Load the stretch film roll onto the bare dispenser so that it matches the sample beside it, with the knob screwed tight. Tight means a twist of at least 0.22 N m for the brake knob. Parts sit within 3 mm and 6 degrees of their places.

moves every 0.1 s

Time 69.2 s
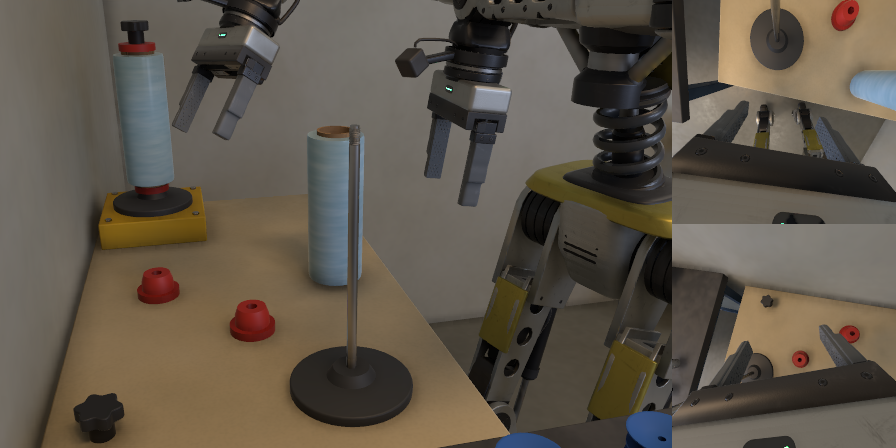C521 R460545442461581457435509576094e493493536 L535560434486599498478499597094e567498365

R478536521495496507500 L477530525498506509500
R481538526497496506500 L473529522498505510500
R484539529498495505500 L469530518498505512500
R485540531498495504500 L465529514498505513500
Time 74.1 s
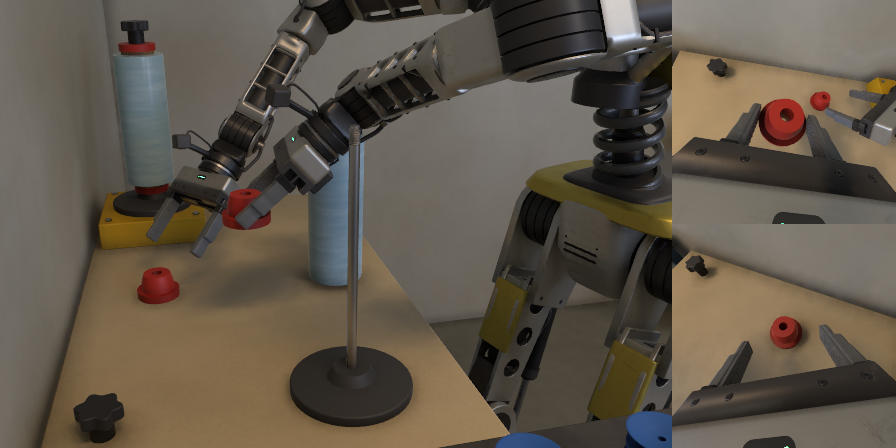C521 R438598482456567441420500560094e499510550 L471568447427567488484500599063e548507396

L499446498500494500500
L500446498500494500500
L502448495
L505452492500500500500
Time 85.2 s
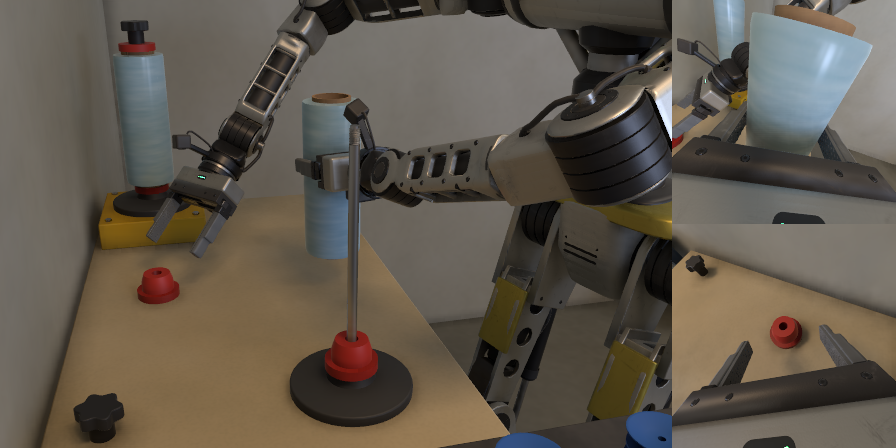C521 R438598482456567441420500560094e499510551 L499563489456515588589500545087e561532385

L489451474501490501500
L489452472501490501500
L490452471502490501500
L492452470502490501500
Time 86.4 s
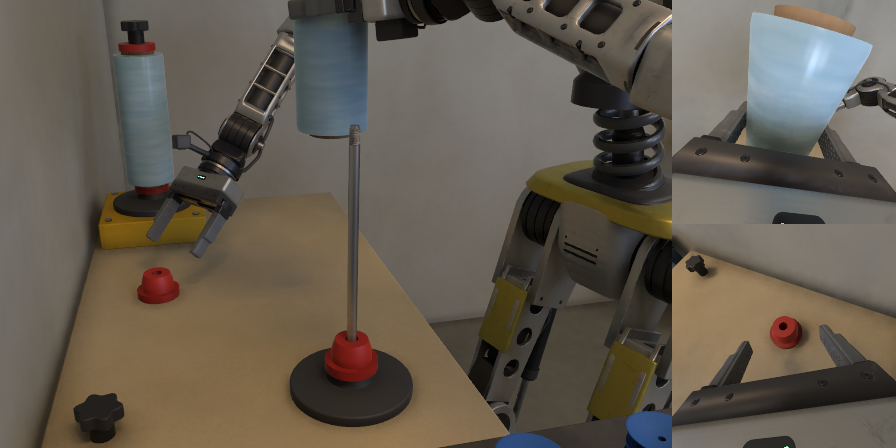C521 R438598482456567441420500560094e499510551 L498505447424515563563499577087e580518358

L511459468500493502500
L509465473500494502500
L507471478501496501500
L504480485501497501500
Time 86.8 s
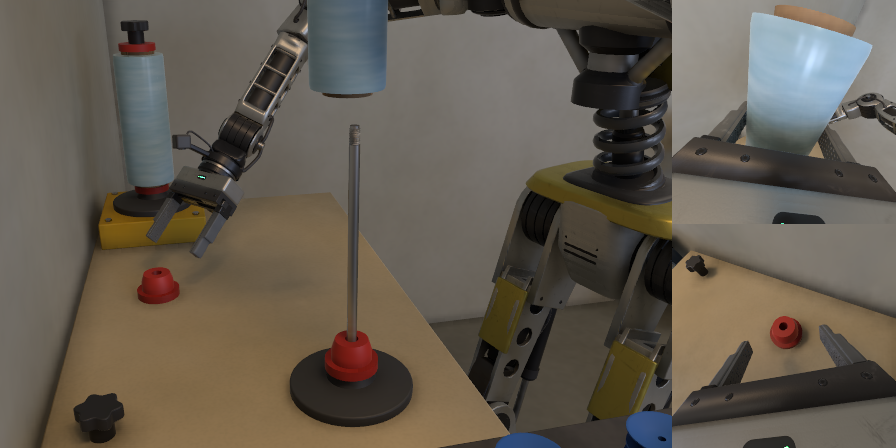C521 R438598482456567441420500560094e499510551 L502492436419515557557500582087e588509352

L502486491501498501500
L501493496
hold
hold
hold
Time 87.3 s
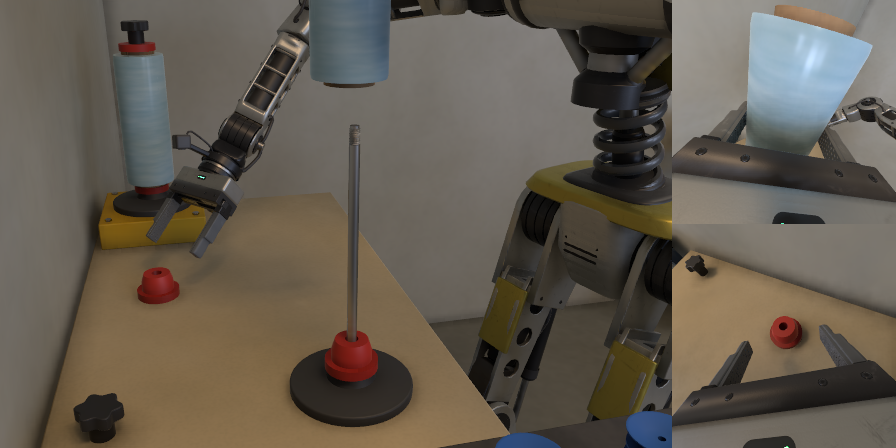C521 R438598482456567441420500560094e499510551 L503490435418514556556500583087e590507351

hold
L501498495
L501498488
L502499478
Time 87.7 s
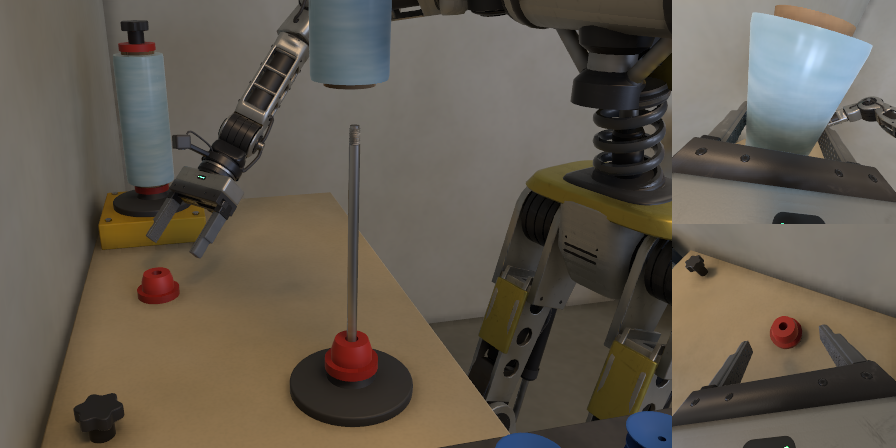C521 R438598482456567441420500560094e499510551 L503490431418514556556500583087e592506350

L502500471
L502505469
L502512473
L502524482
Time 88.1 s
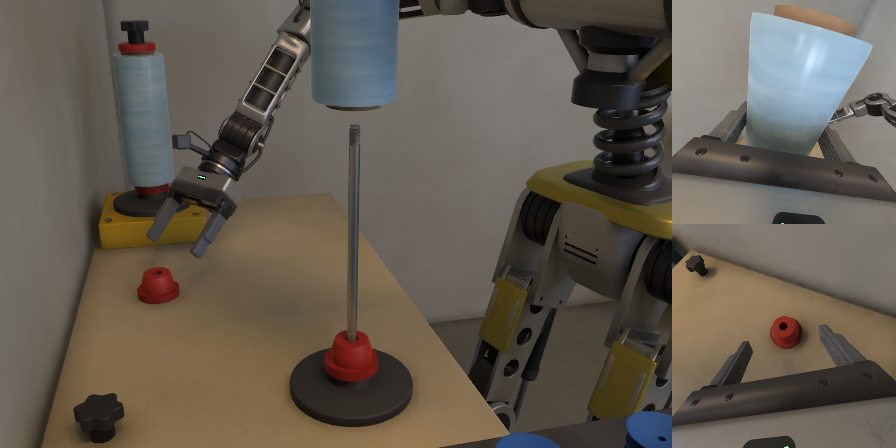C521 R438598482456567441420500560094e499510551 L504494419418514556556500583087e603505346

L501533490
L501539496
L500543499e506515502
L501545501e506510501
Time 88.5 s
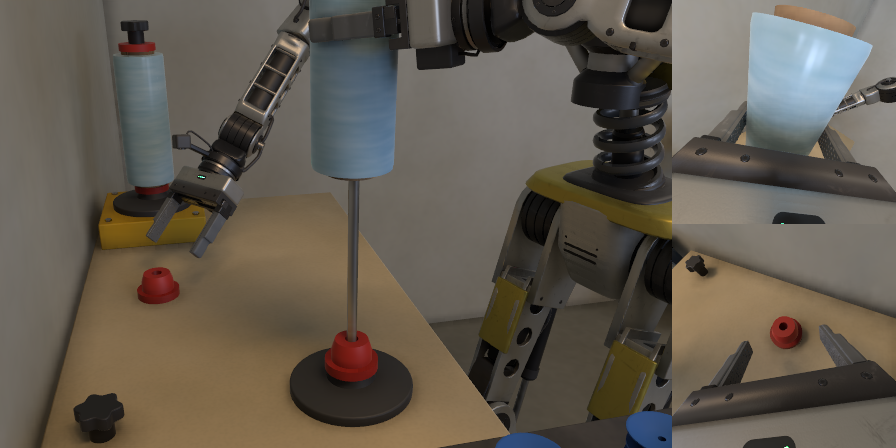C521 R438598482456567441420500560094e499510551 L504513417418514556556500583087e608512346

L501545501e504509501
L501545500e503512502
L501545501500500500500e502518504
L501544501
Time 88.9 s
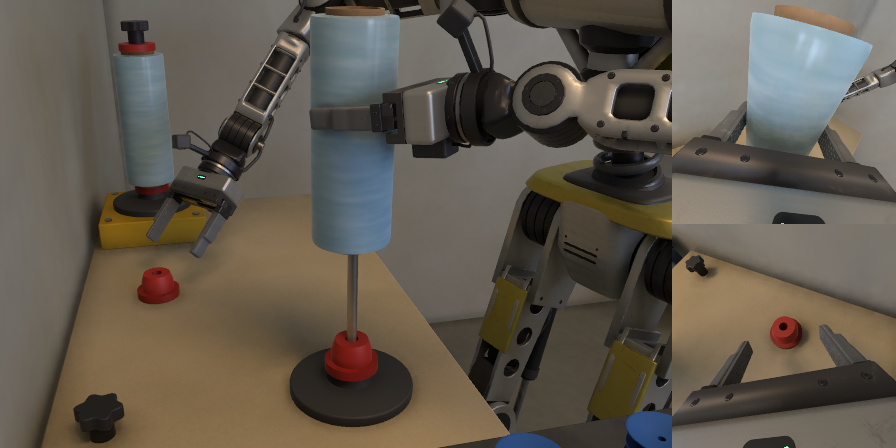C521 R438598482456567441420500560094e499510551 L504534417418513556556500583087e609519348

L501544501
L501543501
R500501499 L501543501
R497507496 L501538500
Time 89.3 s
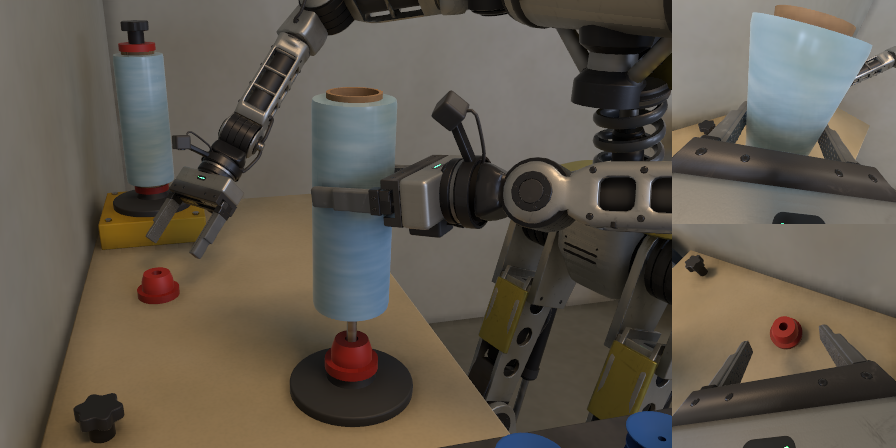C521 R438599482456567441420500560094e499510550 L504554417418513556556500583087e610530351

R494514492 L500532500
R492519488 L500525501
R491522486 L501520500
R490522487 L501514500
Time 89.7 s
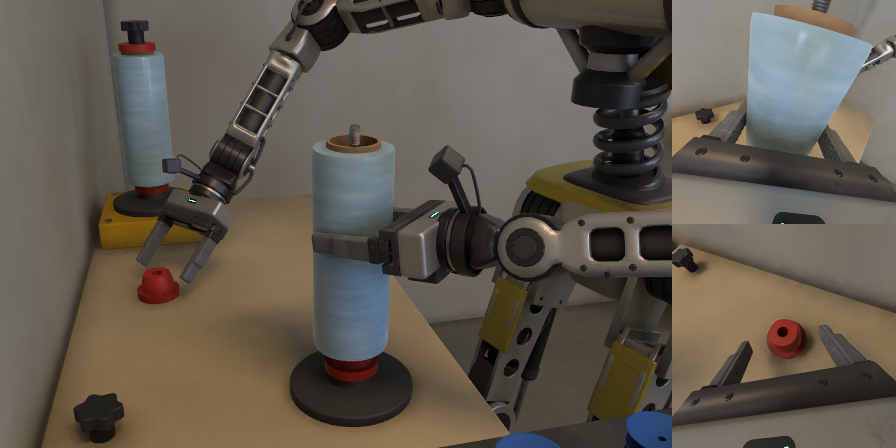C521 R434608476456567441420500560094e496516541 L504565417418514556556500583087e610535354

R491519490 L500510500
R494513493 L500507500
R497508496 L501503500
R499503498 L501500500
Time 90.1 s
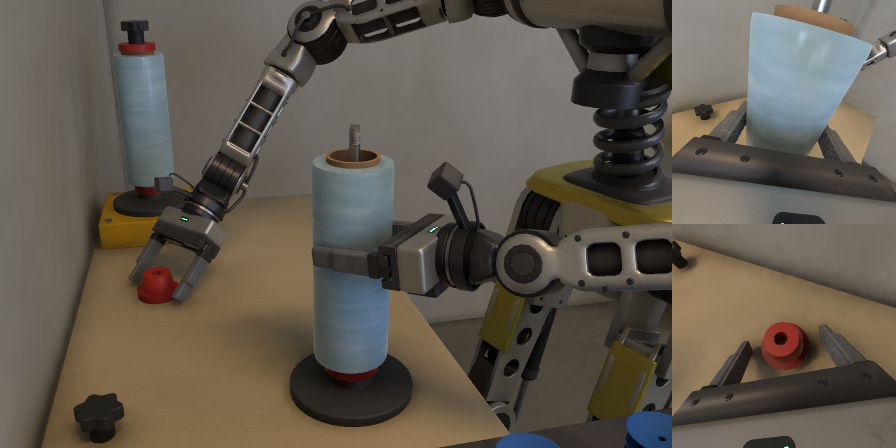C521 R432613473456567441420500560094e495521533 L504568417418514556556500583087e609537355

hold
hold
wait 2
R500500500499500500460 L500500501500500500523
R500500501499500500460
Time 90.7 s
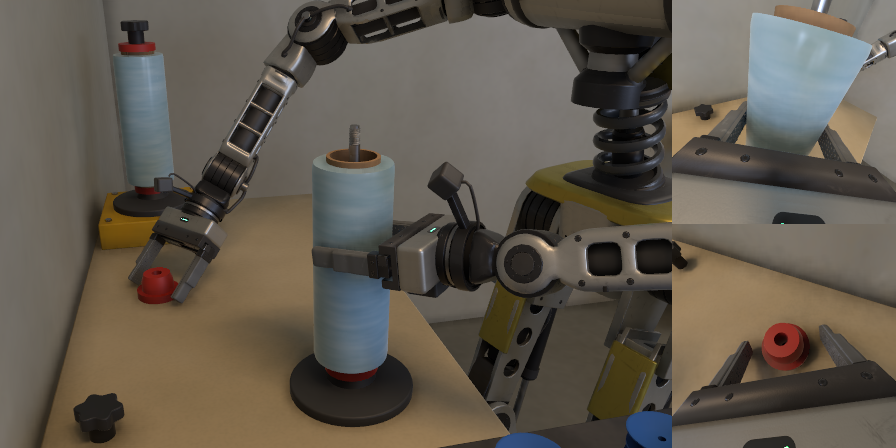C521 R432613473456567440420500560093e495521533 L504568417418513556556500583101e609537355

R500501501500500500460
R500501500501500500486
L500502499
hold
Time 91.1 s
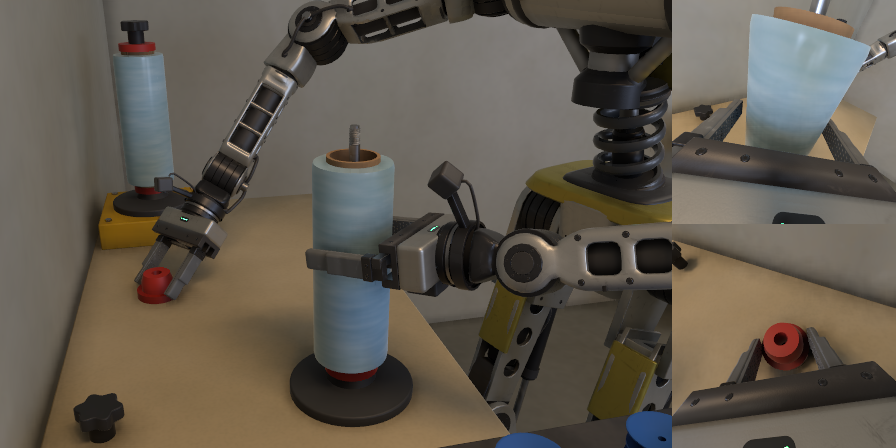C521 R432613473456567441420500560062e495521533 L504568417418514556556500583110e609537355

hold
hold
R500490500 L504499497
R501480499499500500500 L510496494
R504471496492502499500 L519492488
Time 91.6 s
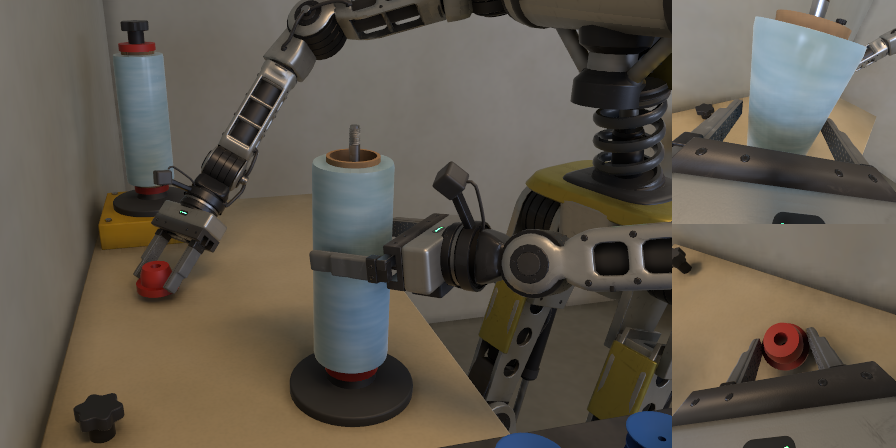C521 R432609473456567440420500560062e495518535 L506567416418514556556500583110e611536354

R509469493484504497500 L526489483
R512471491478505494500 L527484482500499498500
R514473489474505491500 L524478484499498496500
R516474488472504489500 L517472489498497493500
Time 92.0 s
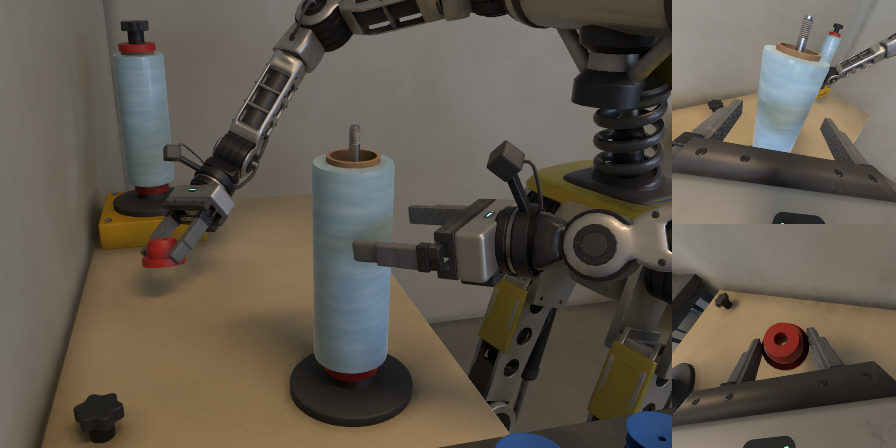C521 R437596470456550426426526562062e498517545 L517560408417517554555499584110e623526349

R516474489471502488500 L511466495497496490500
R517475490472500486500 L506462499497495487500
R518475489473499484500 L503460500497494486500
R518474489473498482500 L501460501497493486500e496474495
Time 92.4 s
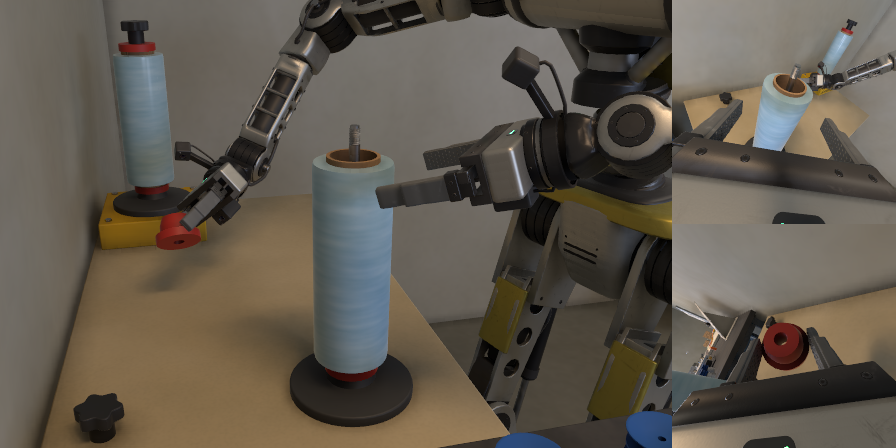C521 R445585465462524410437564543062e500518548 L520544407418534546547493588110e626510346

R519474489473497480500 L501462503497493486484e490478497
R521475489474496478500 L500466506497495485500e482480497
R522474488475496476500 L497469508497495484500e471478498
R523473488475494474500 L494475511496496484500
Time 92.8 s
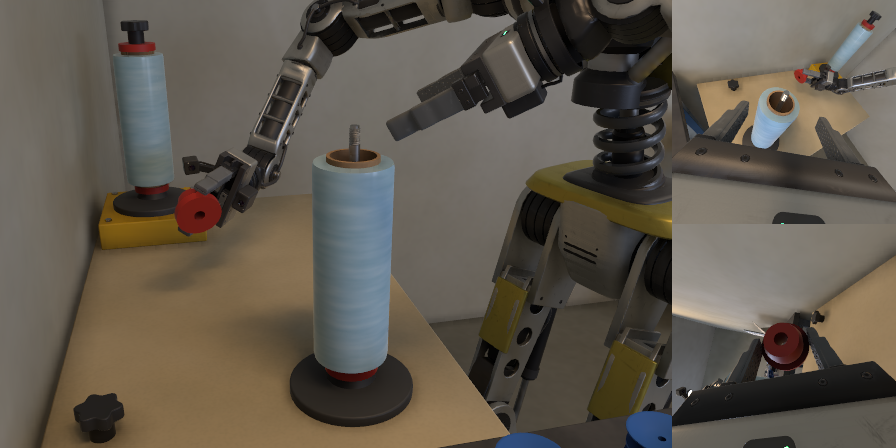C521 R454573460471497404463592509062e500519548 L520529409425554537536488592094e618501345

R524473489476493473500 L492479513495497484500
R525474488477492472500 L490484516495498483500
R526474488477491471500 L488488519494498482500
R527473487478489469500e499501497 L485493522493499482500
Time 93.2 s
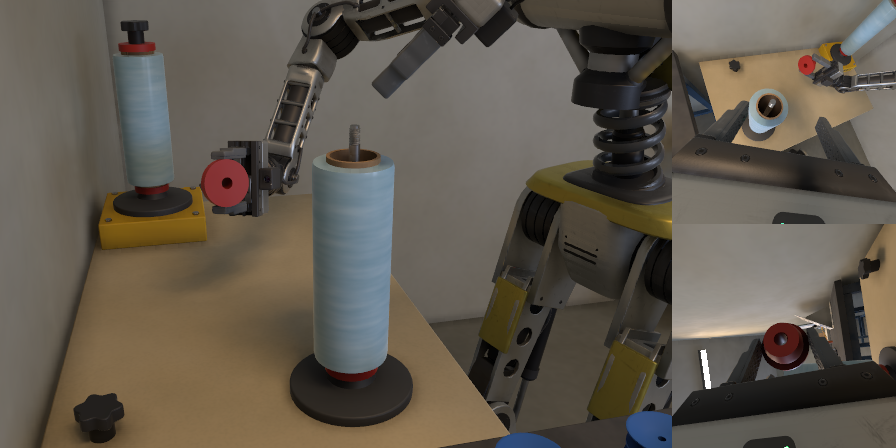C521 R465561455476474406506596472062e501521548 L516521416440575529529487595094e598490348

R528473487479488469500e498500495 L483497524493500482500
R529473487479487469500 L481500526492501481500
R529474487479485469500 L481502527492501481500
R529474487479483470500 L481502527491501482500
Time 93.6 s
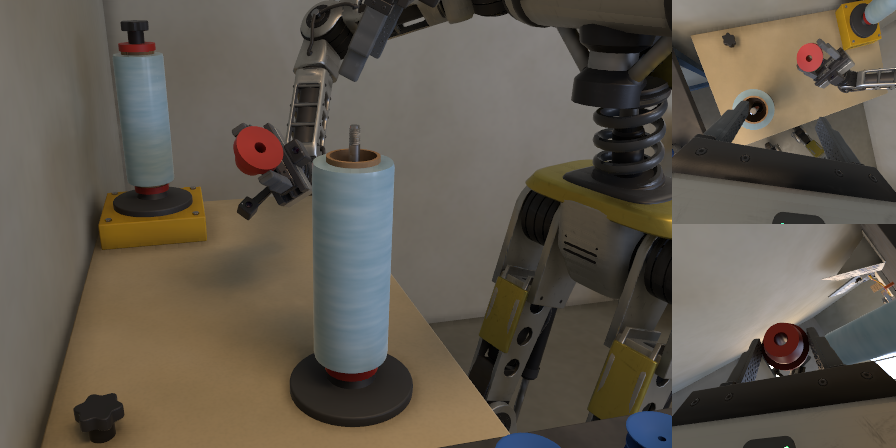C521 R477550449477456413555568451062e500522546 L508521428465591520527490596094e574481363

R529473487479482471500 L481501526491501483500
R529473487480481473500e496505487 L482500525491501484500
R528476489481481475500e496505486 L484501522491501485500
R524479490484482479500e497505487 L486500518493501488500
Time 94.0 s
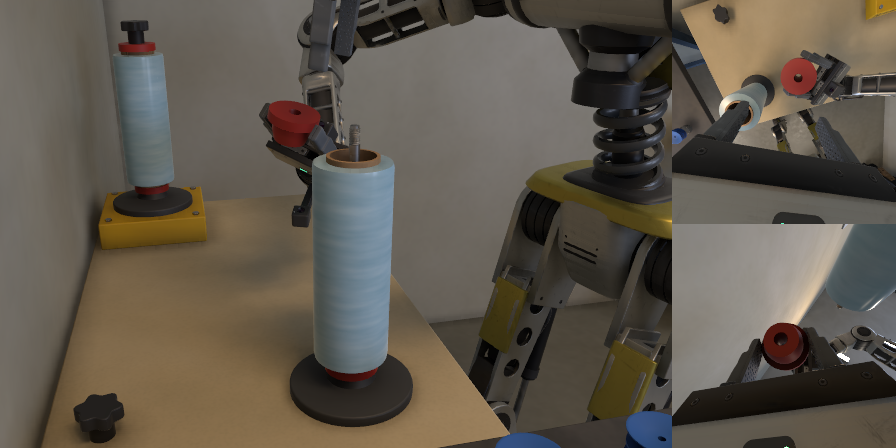C521 R490538444479440423588523458062e499524541 L500521438490599507527496596094e557476385

R518483492488485484500 L489499514494500492500
R513489495492490489500 L493500509496500495500
R508494497495494494500 L496500505498500497500
R504497498497497498500 L498500502
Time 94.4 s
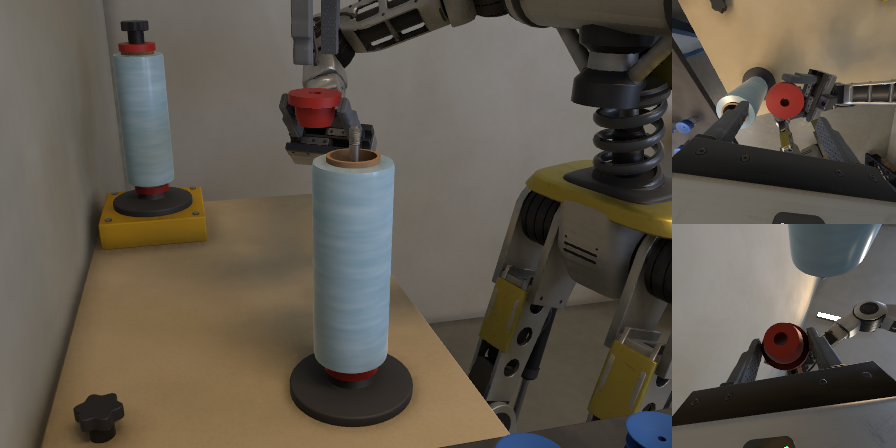C521 R496533441479434428596501472062e498526538 L497521443500600500527500596094e552476397

hold
R500500500500500500500
hold
hold
hold
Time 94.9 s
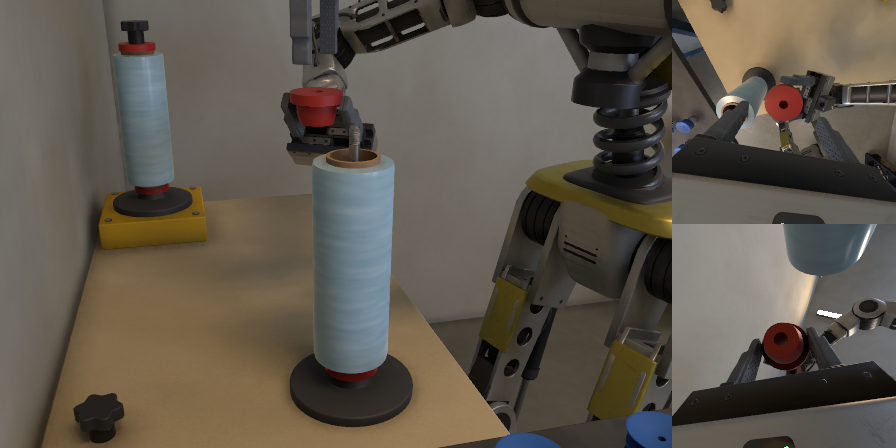C521 R496533441480433429596500473062e498526537 L497521443500600500527500596094e552476397

L500506500
L500513500
L501518499
L501520499
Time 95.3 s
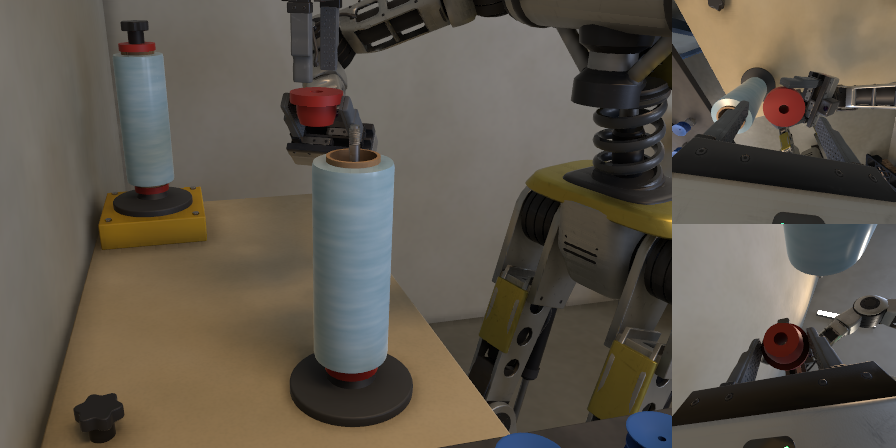C521 R496533441480433429596500473062e498526537 L497527443500600500527500596094e551478396

L500519500
L500516500
L500511500
L500507500
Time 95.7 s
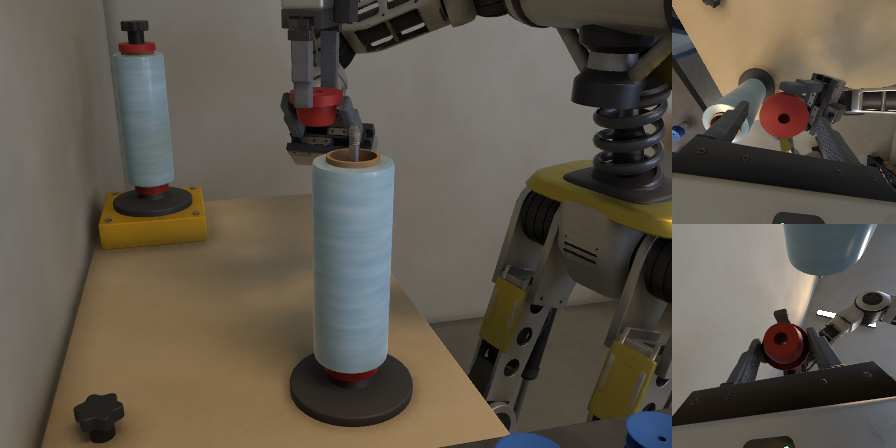C521 R496533441480433429596500473062e498526537 L497533443500600500527500596094e551481395

L500503500
hold
L500500500499500500460
L500500500499500500460
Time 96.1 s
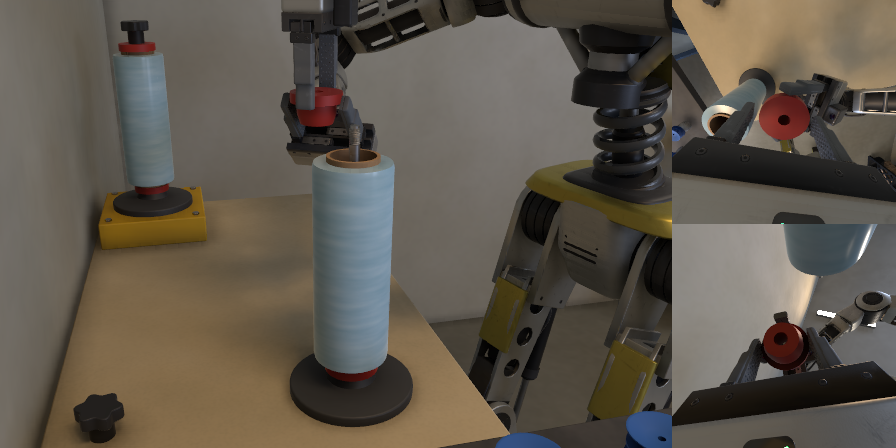C521 R496533441480433429596500473062e498526537 L497534443500600500527500596065e551482395

L500500500500500500468
hold
hold
hold
R500500500500500500531
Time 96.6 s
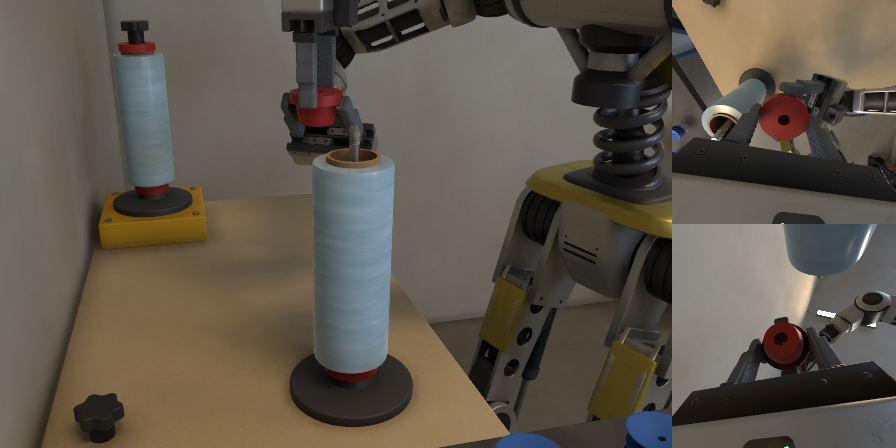C521 R496533441480433428596500473062e498526537 L497534443500600500527500596062e551482395

hold
hold
hold
R501502503 L500495500
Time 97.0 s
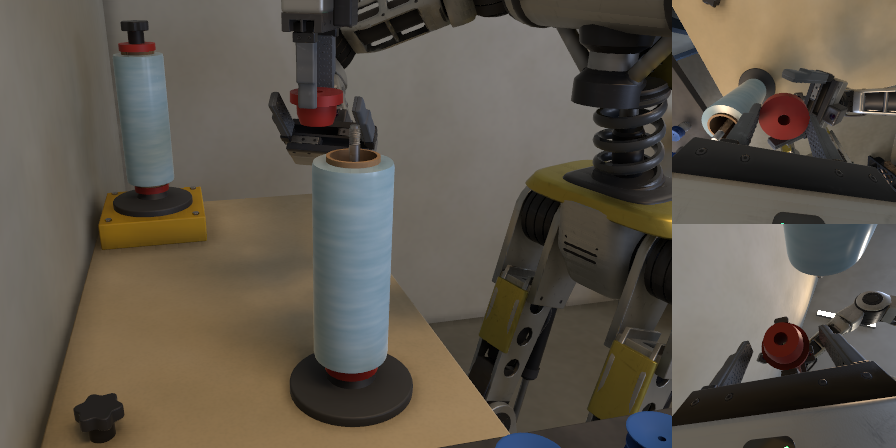C521 R496533441480433429596500473093e498526537 L497534443500600500527500596062e551482395

R502507508 L500485500
R499512518502502499500 L501477495
R492513530504507498500 L503475484500499500500
R485512539507511498500 L504478469500498500500
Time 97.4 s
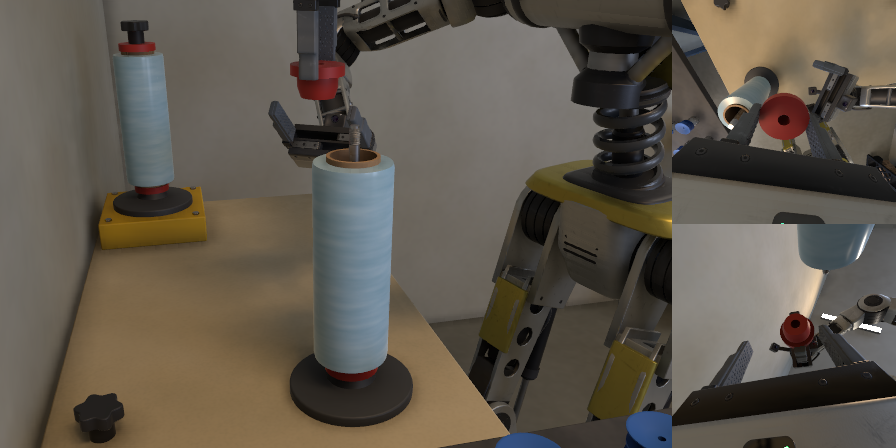C521 R494538451473437427594499466093e501526544 L498524438499600500526500597062e552478393

R479511544509513497500e512483537 L505485456500497499500
R476510546509514496500 L508492452
R475509546509515495500 L511498456500502500500e520498468
R476509547509515494500 L510500469500504500500
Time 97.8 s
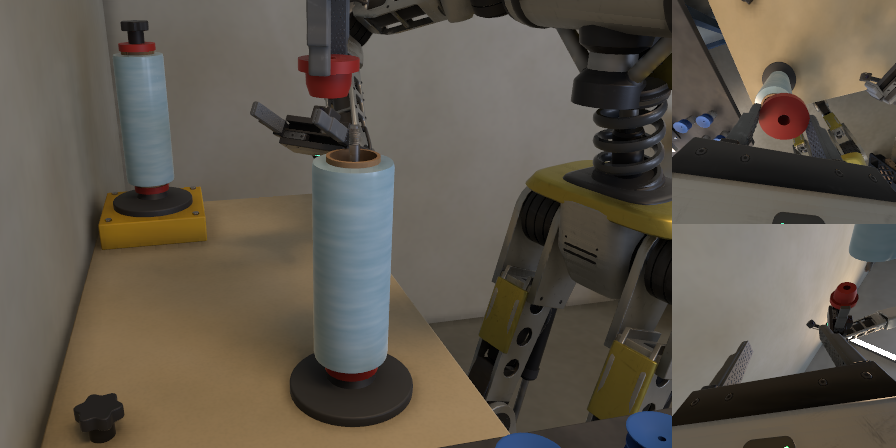C521 R484542471454450427585500447093e507519560 L501521418500600500526500597062e560476380

R476509547508514494500 L505500486
R476509547508514494500
R477509546507514494500
R480508541506513494500
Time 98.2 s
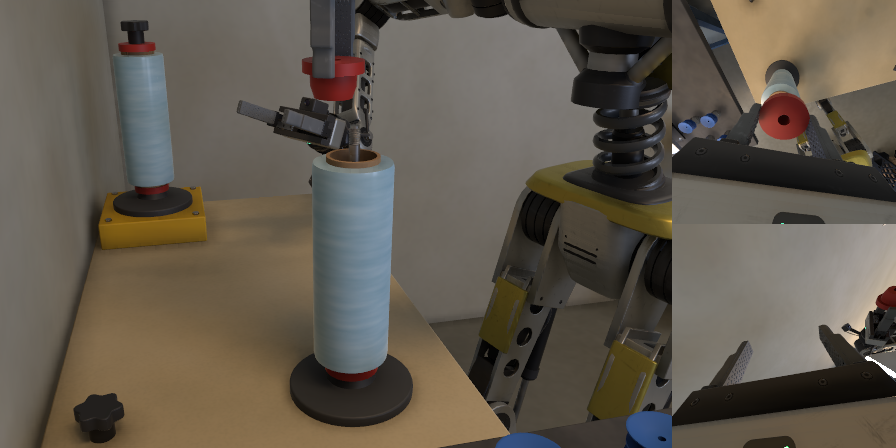C521 R474546492435463434571500430093e517511572 L502521417500600500527500596062e562476377

R483507534505511495500
R487505525504508496500
R492503516502505497500
R496501508501503498500
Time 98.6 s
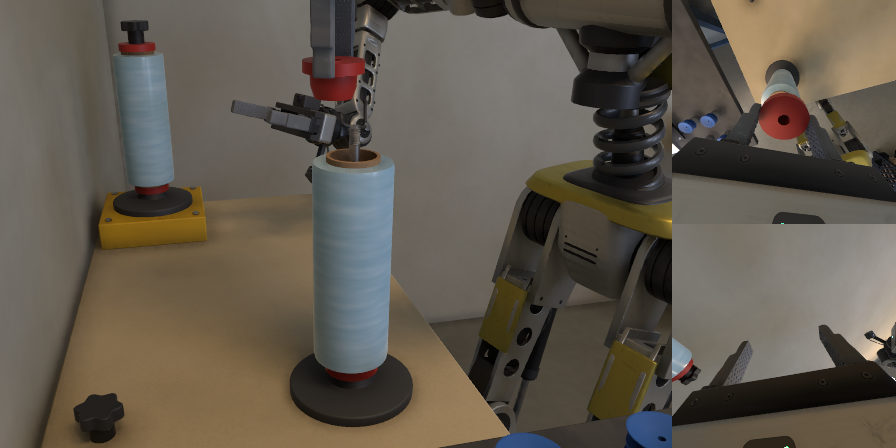C521 R469548502426470439564500423093e522507577 L502521417500600500527500596062e562476377

hold
R500500500
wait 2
L502502499
L505505498
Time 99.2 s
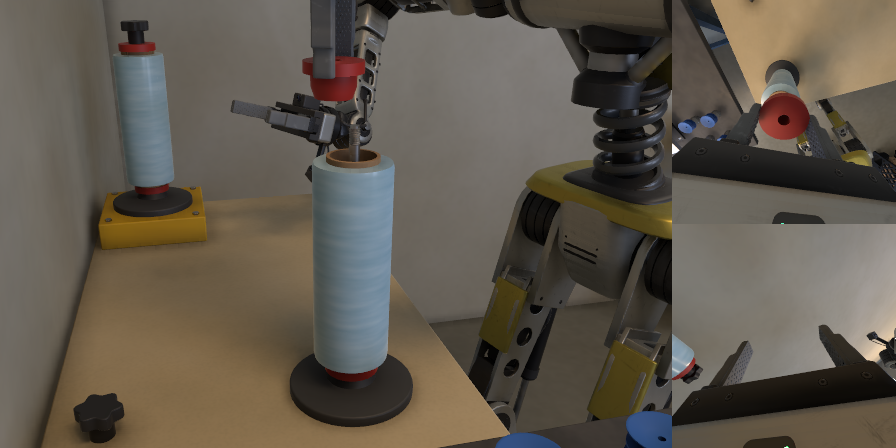C521 R469548502426471440563500422093e522507577 L502522417500600500527500596062e562477377

L510509496
L512511496
L510510497
L507507498
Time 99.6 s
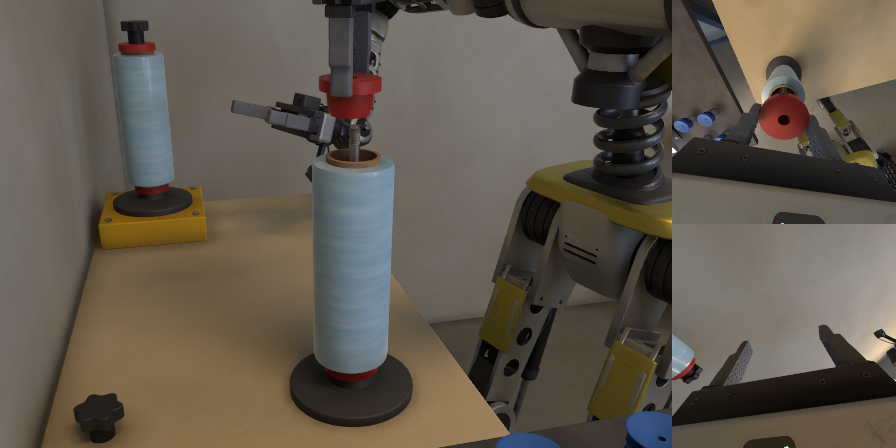C521 R469548502426471440563500422093e522507577 L507526415500600500527500596062e565478373

L504505499
L501504499
L500504500
L500504500
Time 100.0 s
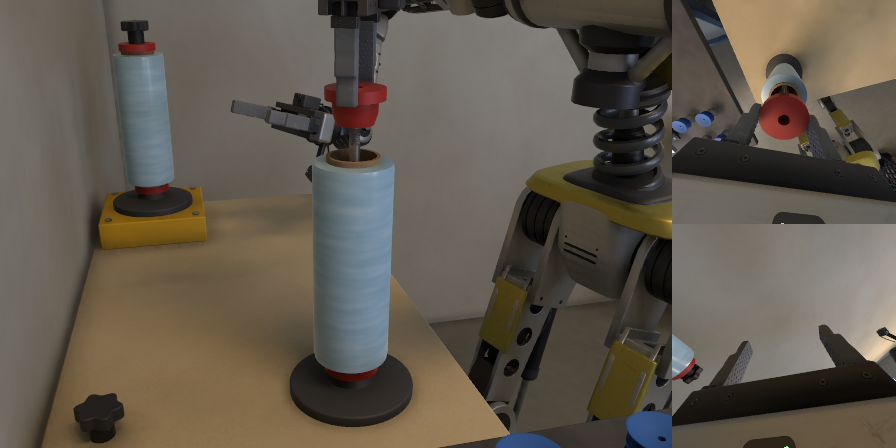C521 R469548502426471440563500422093e522507577 L508528415500600500527500596062e565479372

L500504500
L500503500
L500502500
hold
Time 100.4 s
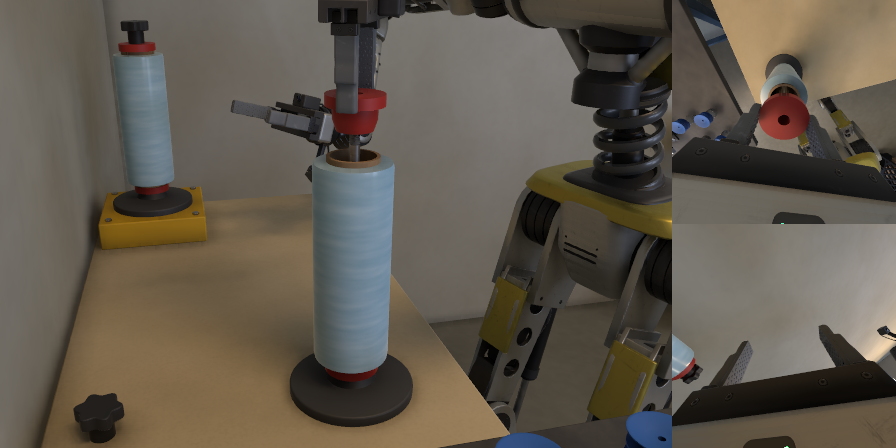C521 R469548502426471440563500422093e522507577 L508529415500600500527500596062e565480372

hold
hold
L500502500
L500506500
L500512500
